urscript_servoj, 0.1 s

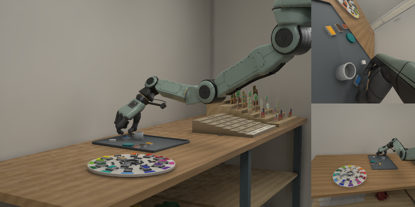R joints 10 55 44 39 -80 -101, 851 -9 28, 38 -4 -92, 13 99 1, 17, tips 22 31 129, 23 81 131, 8 53 89, -13 49 80. Torso joints 544. Base. Camera -444 1566 364, 58 -81 -10, -82 -58 0
servoj([0.1784, 0.9548, 0.7622, 0.6802, -1.4050, -1.7562])
rq_move(218)
set_thumb([0.022, 0.031, 0.129])
set_index([0.023, 0.081, 0.131])
set_middle([0.008, 0.053, 0.089])
set_ring([-0.013, 0.049, 0.080])
set_torso([0.544])
set_base([0.000, 0.000, 0.0000])

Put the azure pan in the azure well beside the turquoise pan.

servoj([0.1779, 0.9542, 0.7517, 0.6801, -1.3955, -1.7626])
set_base([0.000, 0.000, -0.0005])
